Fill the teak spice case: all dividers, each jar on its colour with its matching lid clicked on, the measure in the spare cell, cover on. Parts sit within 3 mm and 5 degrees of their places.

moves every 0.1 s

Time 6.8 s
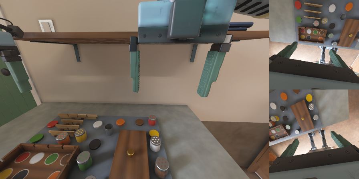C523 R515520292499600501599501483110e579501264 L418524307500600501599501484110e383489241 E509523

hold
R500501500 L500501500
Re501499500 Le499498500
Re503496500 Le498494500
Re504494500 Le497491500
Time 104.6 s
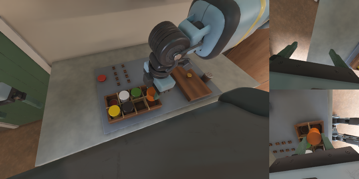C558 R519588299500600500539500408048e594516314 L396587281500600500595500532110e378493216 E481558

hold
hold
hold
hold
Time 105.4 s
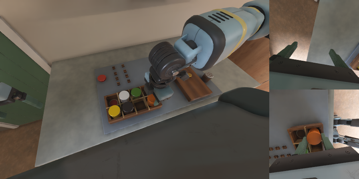C558 R521598297500600500539500408048e593521315 L396587281500600500595500532110e378493216 E481558

R500511500
R500506500500500500510e499501501
Re499498500
hold
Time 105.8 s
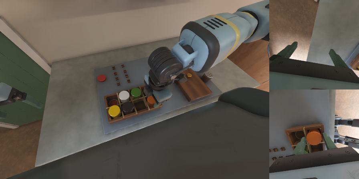C558 R520601297500600500539500408058e592522316 L396587281500600500595500532110e378493216 E481558

R500500500
hold
hold
R500493500
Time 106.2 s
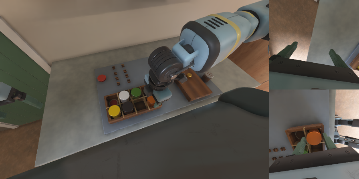C558 R520600297500600500539500408058e592522316 L396587281500600500595500532110e378493216 E481558

R501485502
R508484514
R516488529
R521494540
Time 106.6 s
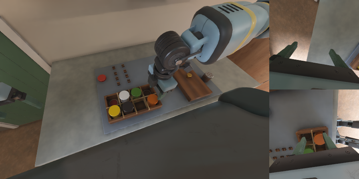C558 R525594306500600500539500408058e599521313 L396587281500600500595500532110e378493216 E481558

R523498545e526503488
R525500547e521504489
R525500547500500500500e516505491
R525500547e513505493
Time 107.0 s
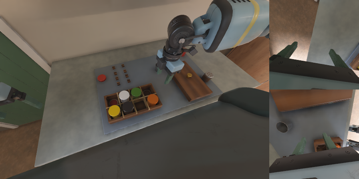C558 R536594327500600500539500408058e609523308 L396587280500600500595500532110e378493216 E481558

R524500547500500500500e509503495
R524500547
R524500547
R524500547
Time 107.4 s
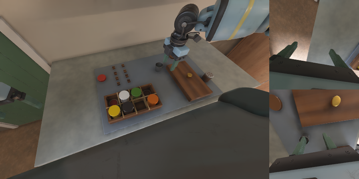C558 R547594348500600500539500408058e611524307 L396587280500600500595500532110e379493216 E481558

R524500547500500500500
R524500547
R523500547
R523500547
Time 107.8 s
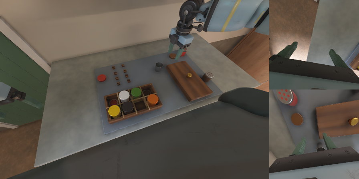C558 R557594367500600500539500408058e607527310 L396587280500600500595500532110e378493216 E481558

R522501546e479503511
R519508539e478505513
R514513530
R508510516500499500500
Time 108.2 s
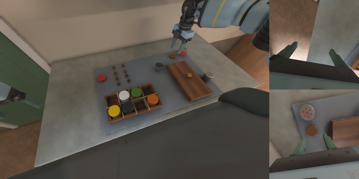C558 R566597385501600500539499408058e598530315 L396587280500600500595500532110e379493216 E481558

R502504505
R500500500501500500500
R499500500
R499499500
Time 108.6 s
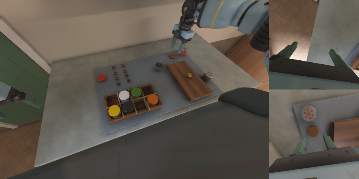C558 R566598385500600500540500408058e597531315 L396587280500600500595500532110e378493216 E481558

R499495500
R501490500
R503490503
R505495505
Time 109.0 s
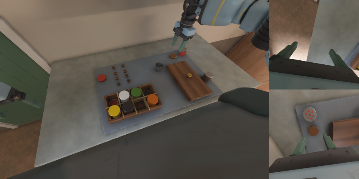C558 R567594386500600500540500408058e597529315 L396587280500600500595500532110e378493216 E481558

R504505504
R502513502
R500510501
R500503500
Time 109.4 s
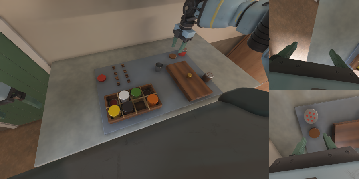C558 R568598387500600500540500408058e596531316 L396587280500600500595500532110e378493216 E481558

hold
hold
R497517499
R494533498
R495534499
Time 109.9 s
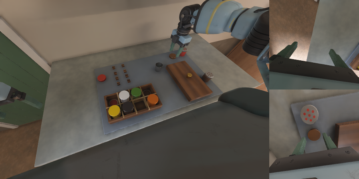C558 R566607386500600500540500408058e595534316 L396587280500600500595500532110e378493216 E481558

R499524500
R501512500
R501504500
hold
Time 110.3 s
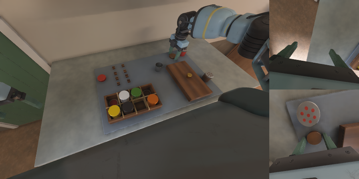C558 R566611386500600500540500408058e594538317 L396587280500600500595500532110e378493216 E481558

R500500500500500501479
hold
hold
hold
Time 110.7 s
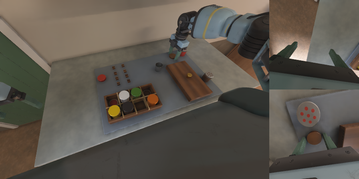C558 R566611386499600500540501408058e595538316 L396587280500600500595500532110e378493216 E481558

hold
hold
hold
hold
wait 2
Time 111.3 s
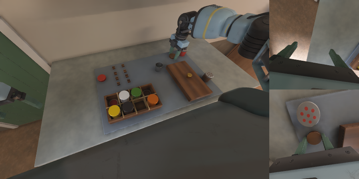C558 R566611386499600500540500408047e595538316 L396587280500600500595500532110e379493216 E481558

R500491500
R500481500
R500471500
R501467498
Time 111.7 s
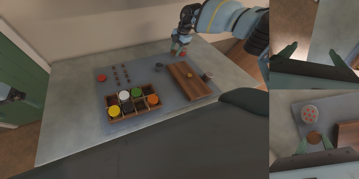C558 R566604386499600500540501408047e596534316 L396587280500600500595500532110e379493216 E481558

R507468490e515480493
R515473480
R523483468
R529495460
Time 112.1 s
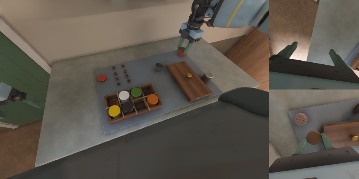C558 R572593378500600501540501408047e608528309 L396587281500600500595500532110e379493216 E481558

R532500457
R532500457499500499500
R531500457
R531500457
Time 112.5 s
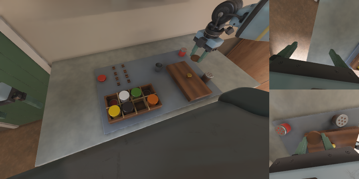C558 R586593359500600501540501408047e627530294 L396587281500600500595500532110e378493216 E481558

R532501457
R531500458
R528500461
R523501468
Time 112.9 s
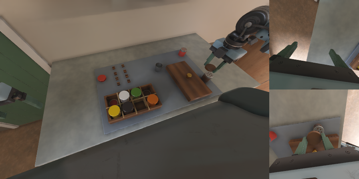C558 R601593339500600500540500408047e640537275 L396587281500600500595500532110e378493216 E481558

R513501482
hold
R500500500
hold
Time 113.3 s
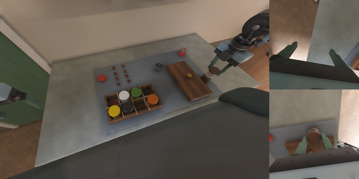C558 R603593336500600500540500408047e643539269 L396587281500600500595500532110e378493216 E481558

R500501500
R499509502
R498516503
R499517503
